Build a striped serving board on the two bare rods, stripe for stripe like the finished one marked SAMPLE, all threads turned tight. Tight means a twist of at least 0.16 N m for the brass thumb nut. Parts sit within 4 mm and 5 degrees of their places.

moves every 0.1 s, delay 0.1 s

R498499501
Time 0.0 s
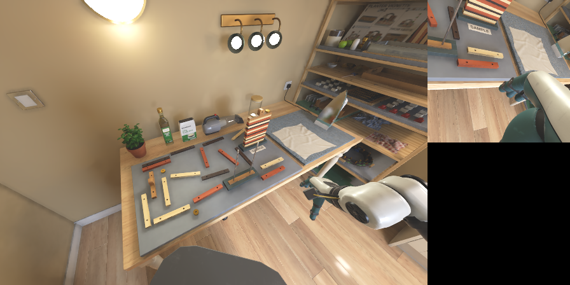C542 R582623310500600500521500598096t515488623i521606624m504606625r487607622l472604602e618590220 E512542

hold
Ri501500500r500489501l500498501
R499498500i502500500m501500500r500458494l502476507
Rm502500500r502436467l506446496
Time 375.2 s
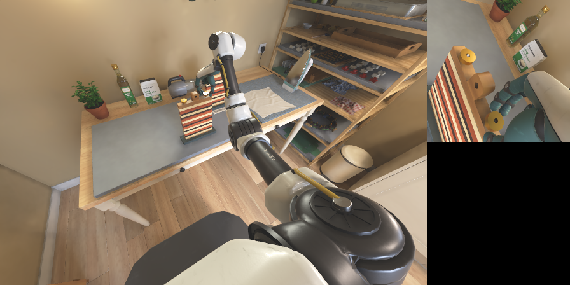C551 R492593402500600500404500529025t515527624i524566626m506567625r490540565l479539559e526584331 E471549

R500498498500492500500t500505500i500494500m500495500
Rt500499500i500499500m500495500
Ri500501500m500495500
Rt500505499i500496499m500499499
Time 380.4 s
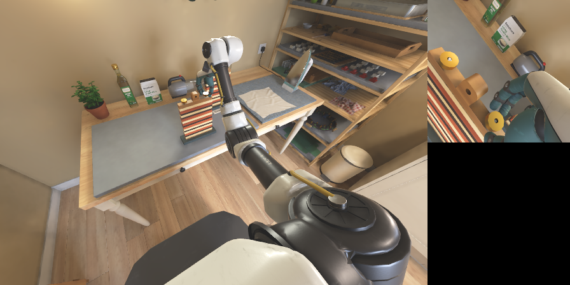C551 R492593402501600500412501548029t514525624i524569626m506568625r491540562l479539557e526588328 E471549

R499497498500472501500t501505500i500494499m500496500
R499497498500484501500i499494500m500496500
R500498498500493500500t500501500i499496500m500496500
Rt500499500i500501500m500496500
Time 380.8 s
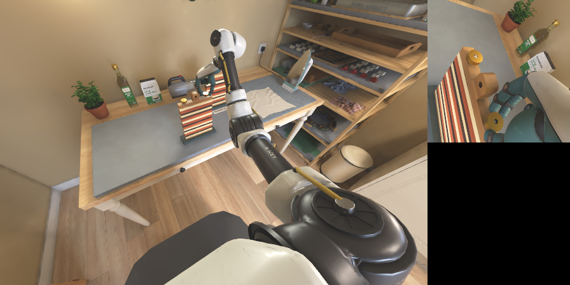C551 R492593402500600500402500522022t515528625i524564626m506564625r490540566l478539560e527583331 E471549

Rt500503499i500499499m499500500
Rt500508498i500497499m500499499r500501499l501500499
R500498499t501510498i499495499m500498499r500500497l501500497
Rt501508498
Rm500497499r500500497
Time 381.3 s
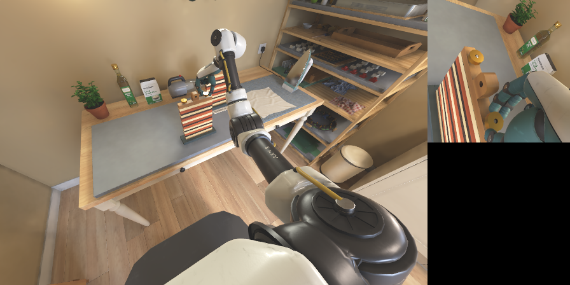C551 R492593402500600500402500522020t515530624i524565625m506564625r490540564l479540558e527582331 E471549

R500498498500511500500r500500497l501500498
R500498498500528500500l501501498
R500499498500546500500i499494499r500500497l500500498
R499498498500559500500m500496499r500501497l500500498
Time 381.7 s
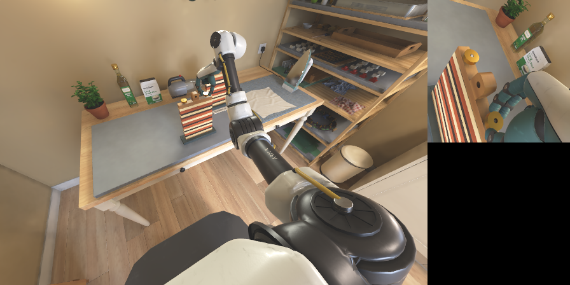C551 R492593402500600500410500543020t515530624i524565625m506564625r490540561l479540555e526589328 E471549

R499498498500564500500t501508498m500496498l500500498
R499498498500565500500t501509498i499493498m500495498r500501498l500501498
R499498498500565499500t502510498r500501498l500501498
R499498498500566499500
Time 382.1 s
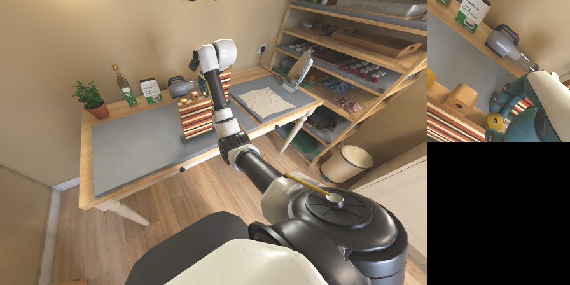C551 R492593402499600500471500596019t514529624i524564626m507563625r490541558l478541553e512596321 E471549

R499498498500561499500r500501499l500501499
R499498498500550499500
R499498498500525499500t501505499i499497499m500498499
R500498498500492499500t500499500i500499500m500499500l500499500
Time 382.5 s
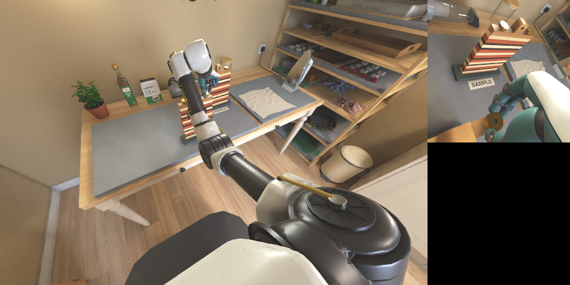C551 R492593402499600500544500590019t514529624i524563625m507563625r490542556l478542551e501591318 E471549

R500498498500463499500t500498500i500502500m500502500r500499500
R500499499500444499500t500496500i500504500m500504500
R499498499500436500500t500496500
R499498499500434500500t500498500
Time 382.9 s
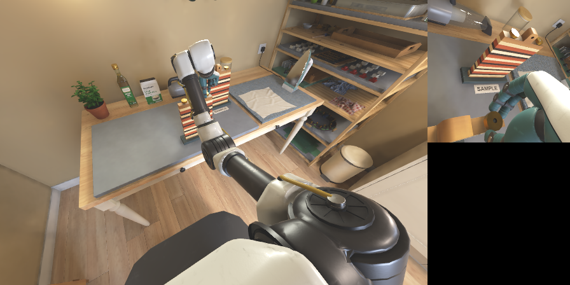C551 R492593402500600500497500600026t514526624i524567626m507566625r490541556l478541552e511596320 E471549

R500497499500434500500i500502500m500501500r500500503l500500502
R500498499500433500500m500501500r500499504l501499503
R500497499500439501500r500500507l501498504
R499497498500451502500t501500500r500500505l501499505
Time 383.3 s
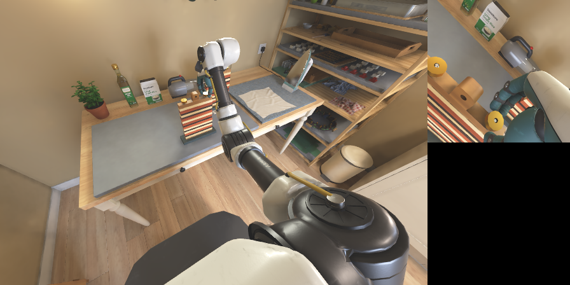C551 R492593402502600500421501561029t514525624i524569626m507568625r490540560l478540554e525590328 E471549

R499497498499466502500t501505500i500494500m500496500r500500505l501500505
R499498498499480501500
R500498498500493500500i500494499m500496500l500500502
R500498498500507500500t500499500i500493499m500495500
